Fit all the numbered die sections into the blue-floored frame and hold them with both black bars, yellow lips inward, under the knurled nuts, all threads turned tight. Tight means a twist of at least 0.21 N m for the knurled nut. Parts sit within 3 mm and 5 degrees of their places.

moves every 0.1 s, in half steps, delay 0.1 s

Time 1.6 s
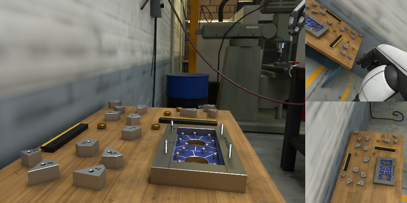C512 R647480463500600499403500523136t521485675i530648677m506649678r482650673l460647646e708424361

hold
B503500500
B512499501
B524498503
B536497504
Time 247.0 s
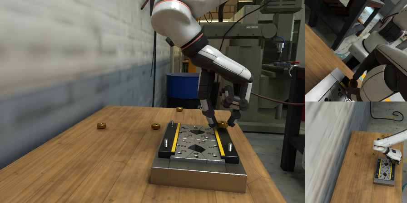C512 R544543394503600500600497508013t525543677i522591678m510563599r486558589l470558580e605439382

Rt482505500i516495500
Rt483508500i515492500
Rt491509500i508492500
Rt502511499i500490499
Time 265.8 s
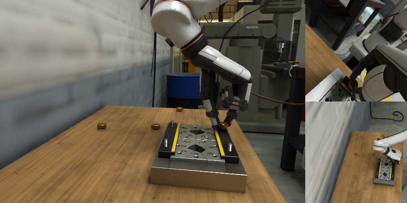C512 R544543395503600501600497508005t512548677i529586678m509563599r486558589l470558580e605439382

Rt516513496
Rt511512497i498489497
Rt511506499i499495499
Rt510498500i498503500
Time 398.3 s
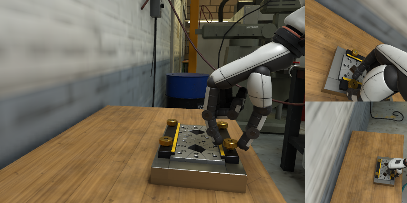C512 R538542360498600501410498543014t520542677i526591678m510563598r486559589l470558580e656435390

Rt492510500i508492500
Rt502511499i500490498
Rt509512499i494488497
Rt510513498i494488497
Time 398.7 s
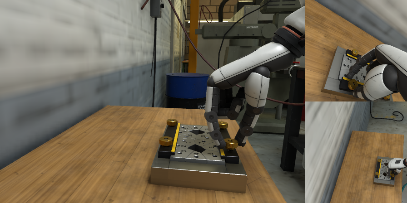C512 R538542360498600501410498543000t505551677i540581678m510563598r486559589l470558580e656435390

Rt511509499i495492498
R501500502t512509499i495492497
Rt513508498i494493496
Rt514509497i493492496
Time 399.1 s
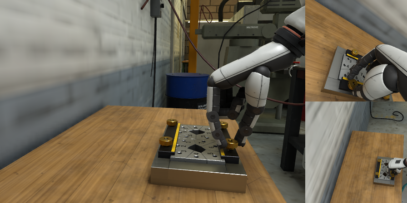C512 R538542360498600501410498543000t507551677i537581679m510563598r486559589l470558580e657435390

Rt515510497i492492496
Rt515511496i492490496
Rt515513496i493489496
Ri495487496
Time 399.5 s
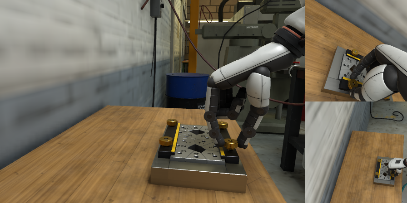C512 R538542360498600501410498543008t515546678i529587679m510563598r486559589l470558580e657435390

Rt508515496i498487496
Rt502500499i498502499
Rt501497499i499504499
Rt498497499i501504500
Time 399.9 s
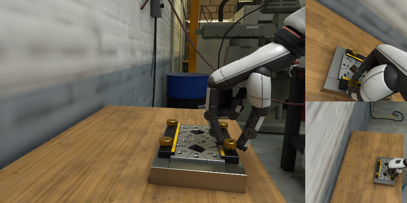C512 R538542360498600501410498543009t524545677i522588678m510563598r486559589l470558580e657435390

Rt492499500i507502501
Rt485503500i514497500
Rt483508500i517493500
Rt488509500i512491500
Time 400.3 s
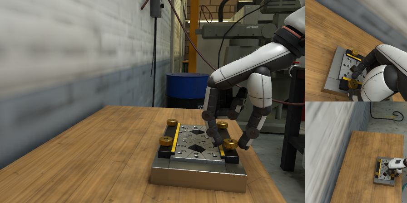C512 R538542360498600501410498543013t516543677i530591678m510563598r486559589l470558580e657435390

Rt497510500i503491499
Rt506512499i495489497
Rt510513498i493488496
Rt511508499i495492498
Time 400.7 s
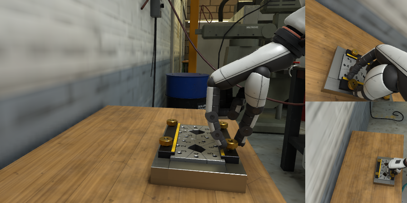C512 R538542360498600501410498543000t506552677i539580678m510563598r486559589l470558580e657435390

Rt511507499i495492498
Rt512507498i494493497
Rt513508497i494492496
Rt514509497i493492496
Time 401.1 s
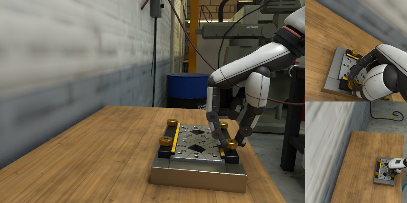C512 R538542360498600501410498543001t509550677i536582679m510563598r486559589l470558580e657435390

Rt514511497i493491496
Rt514512496i493490496
Rt512514496i494489496
R500500500t511515496
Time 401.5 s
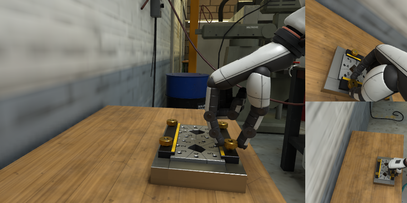C512 R538542360498600501410498543008t517546677i527587678m510563598r486559589l470558580e657435390

Rt505501500i497501500
Rt504498499i499504500
Rt502497499i500504500
Rt496498499i505502499
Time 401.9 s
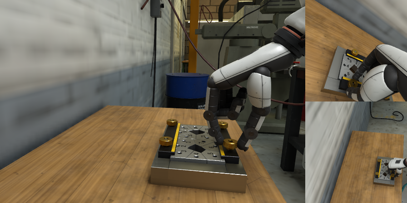C512 R538542360498600501410498543011t524544678i522589678m510563598r486559589l470558580e657435390

Rt487502500i512499500
Rt482507500i516494500
Rt484509500i514492500
Rt494509499i506491499
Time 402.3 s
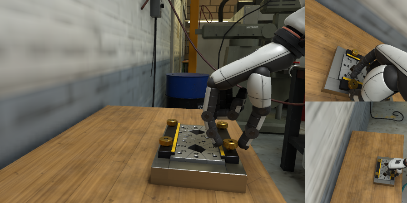C512 R538542360498600501410498543011t512544677i534589678m510563598r486559589l470558580e656435390

Rt503511499i498490498
Rt509513499i493488497
Rt511510500i494491498
Rt511509499
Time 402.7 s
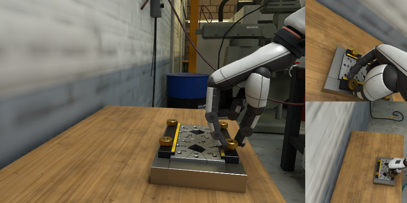C512 R538542360498600501410498543000t506552677i539581678m510563598r486559589l470558580e656435390

Rt512509498i495492497
Rt513509497i494492496
Rt514509497i492492496
Rt515510497i492491496
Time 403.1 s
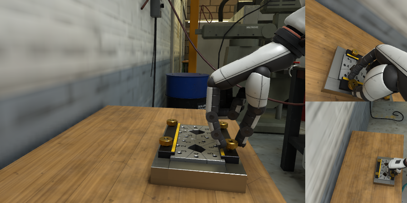C512 R538542360498600501410498543002t508549677i535583679m510563598r486559589l470558580e656435390

Rt515512496i493490496
Rt513514496i495488496
Ri496487496
Rt504501499i496500499
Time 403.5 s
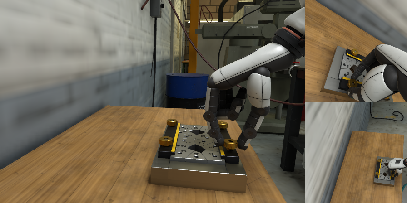C512 R538542360498600501410498543009t520545677i525587678m510563598r486559589l470558580e656435390

Rt502499499i498503499
Rt501497499i499504500
Rt498498500i502503500
Rt491500500i509501500
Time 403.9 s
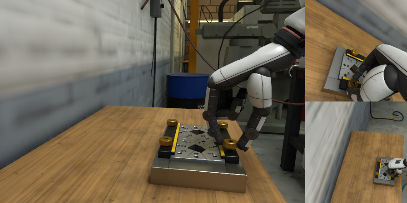C512 R538542360498600501410498543012t524543677i522590678m510563598r486559589l470558580e656435390

Rt484504500i516496500
Rt483508500i516492500
Rt490509500i510492500
Rt500511500i501491499
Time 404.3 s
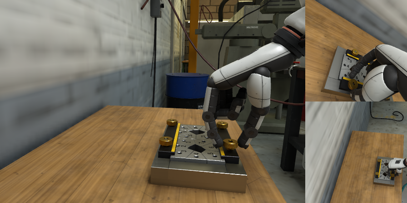C512 R538542360498600501410498543008t508546677i537587678m510563598r486559589l470558580e656435390

Rt508512499i495489498
Rt510513498i493488497
Rt511508499i495492498
Ri495493497
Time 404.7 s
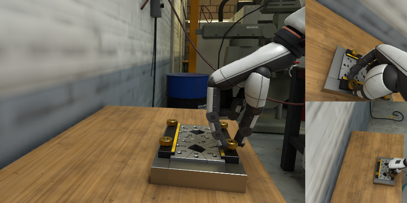C512 R538542360498600501410498543000t506553677i538580678m510563598r486559589l470558580e656435390

Rt512508498i494493496
Rt513509497i493493496
Rt514509496i493492496
Rt514511496i493491496
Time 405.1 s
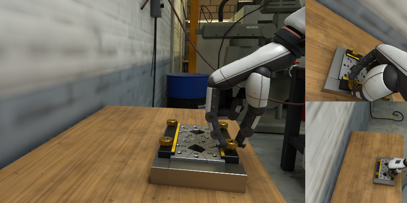C512 R538542360498600501410498543003t510549677i533584678m510563598r486559589l470558580e656435390

Rt514512496i494489496
Rt512514496i495488496
Rt510515496
Rt505501500i498501500
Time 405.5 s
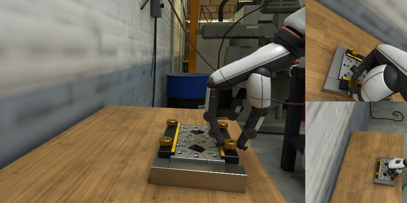C512 R538542360498600501410498543009t520545677i524587678m510563598r486559589l470558580e656435390

Rt503498499i499504500
Rt501497499i500504500
Rt494499499i506502499
Rt486502500i513498500
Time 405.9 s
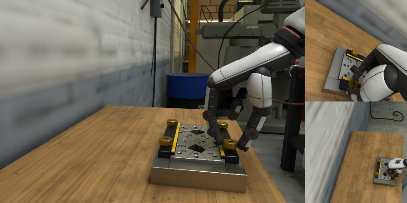C512 R538542360498600501410498543013t524543677i522591678m510563598r486559589l470558580e656435390

Rt482507500i516494500
Rt486510500i512492500
Rt495510500i504491499
Rt505511499i497489498
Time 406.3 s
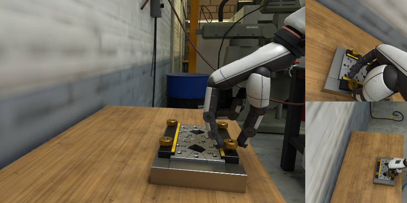C512 R538542360498600501410498543005t506548677i539586678m510563598r486559589l470558580e656435390

Rt510513498i494488497
Rt512509499i495491498
Ri495492497
Rt512508499i494492497
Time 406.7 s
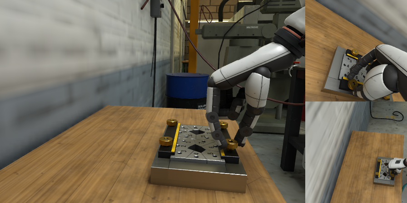C512 R538542360498600501410498543000t506552677i538581678m510563598r486559589l470558580e656435390

Rt513509498i493492496
Rt515509497i493492496
Rt515511496i493491496
Rt515512496i493489496
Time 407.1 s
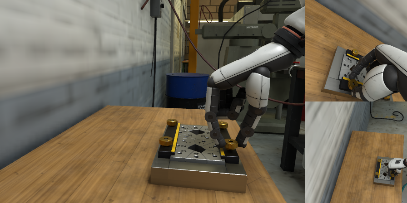C512 R538542360498600501410498543005t510548678i533585679m510563598r486559589l470558580e656435390

Rt513514496i494488496
Rt510515496
Rt504501499i497500499
Rt502498499i498503500
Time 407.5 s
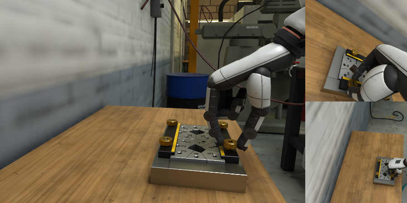C512 R538542360498600501410498543009t523545678i523587678m510563598r486559589l470558580e656435390

Rt501497499i499504500
Rt497498500i503503500
Rt489501500i510500500
Rt483505500i516496500
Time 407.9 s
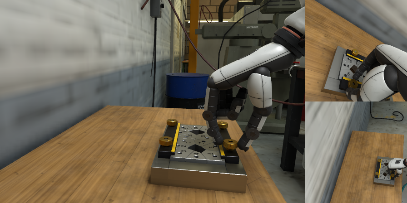C512 R538542360498600501410498543014t523542677i522591678m510563598r486559589l470558580e656435390

Rt484509500i516492500
Rt492509499i509491499
Rt502511499i500490498
Rt508512499i494488497
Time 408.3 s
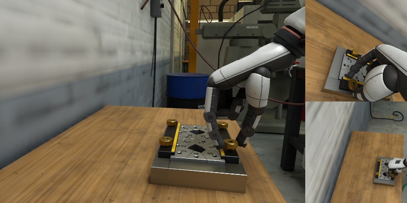C512 R538542360498600501410498543002t505550677i541584678m510563598r486559589l470558580e656435390

Rt510512499i493489497
Rt511508499i495493498
Ri495493497
Rt512508498i494493497
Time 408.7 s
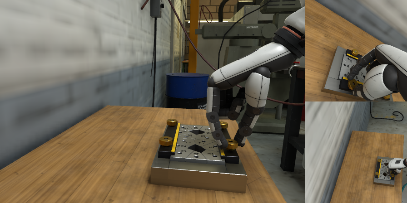C512 R538542360498600501410498543000t507552677i537580678m510563598r486559589l470558580e656435390

Rt513509497i493493496
Rt514510497i492492496
Rt514511496i493491496
Rt514513496i494489496
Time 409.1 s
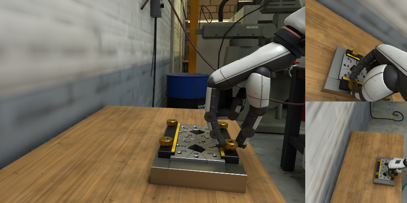C512 R538542360498600501410498543005t513548677i531585678m510563598r486559589l470558580e656435390

Rt512514496i496488497
hold
Rt504500499i498502500
Rt503497499i499504499
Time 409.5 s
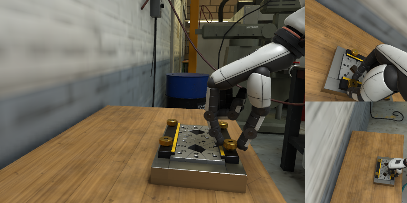C512 R538542360498600501410498543009t522545678i523588679m510563598r486559589l470558580e657435390

Rt500497499i501504499
Rt492499500i507502500
Rt485503500i514497500
Rt482508500i516493500
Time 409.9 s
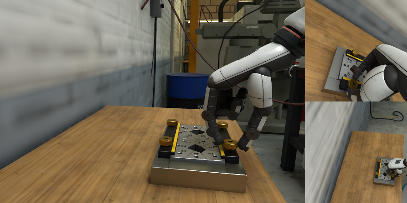C512 R538542360498600501410498543014t522542677i525592678m510563598r486559589l470558580e656435390

R501500502t488510500i511491500
Rt498510499i503491499
Rt506512499i496489498
Rt510513498i493488496
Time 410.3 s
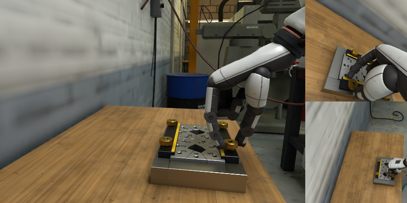C512 R538542360498600501410498543001t505551677i540582678m510563598r486559589l470558580e656435390

Rt511509499i494491497
Rt512509499i495492497
Ri495492497
Rt514509498i494492497
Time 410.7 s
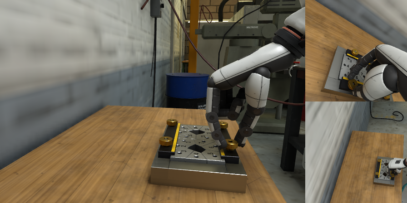C512 R538542360498600501410498543000t507551677i537582678m510563598r486559589l470558580e656435390

Rt515509497i493492496
Rt516510496i492491496
Rt515512496i492489496
Rt513514496i494488496
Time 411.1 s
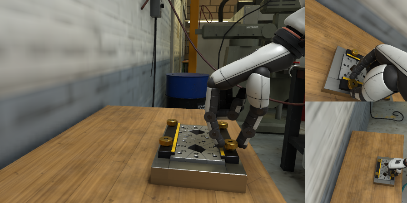C512 R538542360498600501410498543007t514546677i530587679m510563598r486559589l470558580e656435390

Rt509515496
Rt503501499i498501499
Rt502497499i499504500
Rt501497499
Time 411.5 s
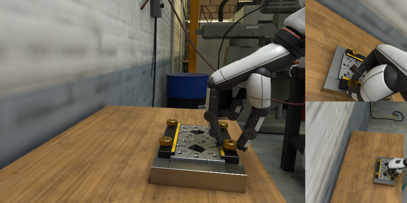C512 R538543360498600501410498543009t523545678i522588678m510563598r486559589l470558580e656435390

Rt496498500i505502500
Rt488502500i512499500
Rt482506500i516495500
Rt484509500i514492500
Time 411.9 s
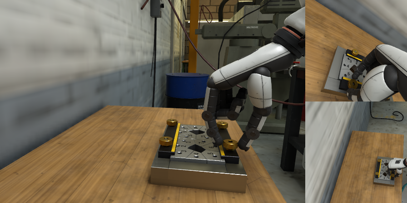C512 R538542360498600501410498543014t519542677i528591678m510563598r486559589l470558580e656435390

Rt493510499i506491499
Rt503511499i498490498
Rt510512499i494488497
Rt512509500i495492498
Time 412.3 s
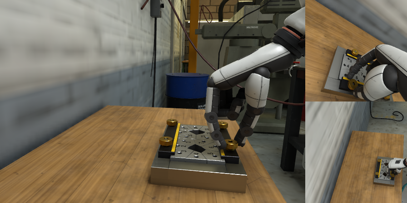C512 R538542360498600501410498543000t505552677i540580677m510563598r486559589l470558580e656435390

Rt511508499i495492497
Rt512508499i495493497
Rt512508498i493493497
Rt514509497i493492496
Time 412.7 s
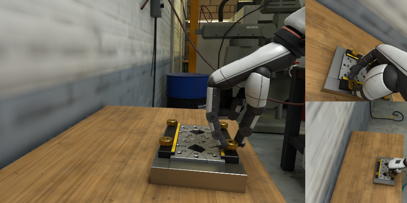C512 R538542360498600501410498543000t508551677i537581678m510563598r486559589l470558580e657435390

Rt514510496i492492496
Rt514511496i493490496
R500500500t513513496i494489496
Rt512514496i496488496
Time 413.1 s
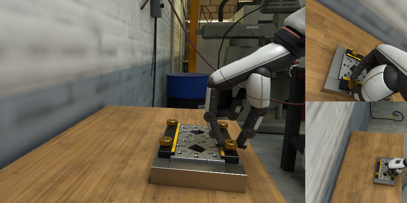C512 R538542360498600501410498543007t516546677i528586678m510563598r486559589l470558580e656435390

Rt507502500i497500500
Rt505499499i498503500
Rt503497499i499504500
Rt498498499i502503499
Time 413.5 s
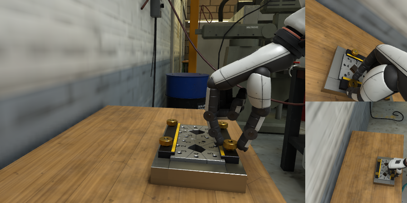C512 R538542360498600501410498543011t523544678i522589679m510563598r486559589l470558580e656435390

Rt490500500i509501500
Rt483505500i515496500
Rt483508500i516492500
Rt490509500i510491500
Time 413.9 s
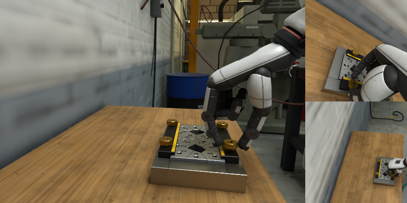C512 R538543360498600501410498543012t514543677i531590678m510563598r486559589l470558580e656434390

Rt500510500i501491499
Rt508512499i495489497
Rt510513498i493488496
Rt511509499i495492498
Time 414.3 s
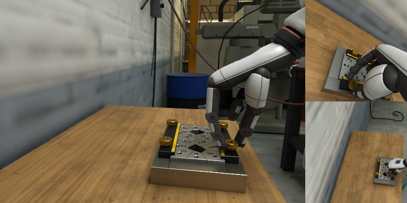C512 R538543360498600501410498543000t506552677i539581678m510563598r486559589l470558580e656435390

Rt512508498i495492497
Rt512508498i494492497
Rt513509497i493492496
Rt514510497i492492496
